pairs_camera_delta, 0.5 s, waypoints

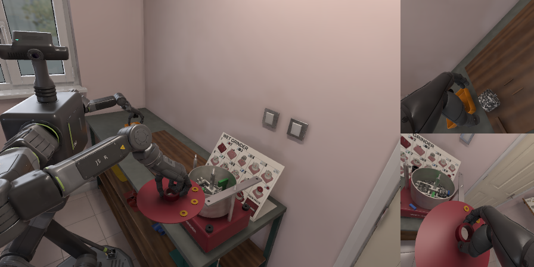R -88 181 697, -8 90 42, 98 -1 21, 41, tips 15 17 124, 24 73 125, 6 74 125, -10 43 56, -22 42 51. L -474 -78 1635, -17 84 52, -79 20 -58, 76, tips 15 -1 124, 24 -92 125, 7 -92 126, -10 -40 66, -22 -39 59. Base. Camera 812, 8 -90 -43

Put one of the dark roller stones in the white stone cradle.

R: position x=+0 y=-1 z=+1 rotation rx=+0.0 ry=+0.0 rz=+0.1 grip=-14 thumb thumb_x=+2 thumb_y=+30 thumb_z=-8 index index_x=-2 index_y=-15 index_z=-3 middle middle_x=+0 middle_y=-15 middle_z=-4 ring ring_x=+0 ring_y=+0 ring_z=+0 little little_x=+0 little_y=+0 little_z=+0 | L: position x=+3 y=+22 z=+7 rotation rx=+0.0 ry=+0.0 rz=-0.4 grip=-10 thumb thumb_x=+0 thumb_y=-10 thumb_z=+0 index index_x=-1 index_y=+5 index_z=+0 middle middle_x=+0 middle_y=+4 middle_z=-1 ring ring_x=+0 ring_y=+0 ring_z=-2 little little_x=+0 little_y=+0 little_z=-1 | base forward=+0 left=+1 turn_left=-0.1
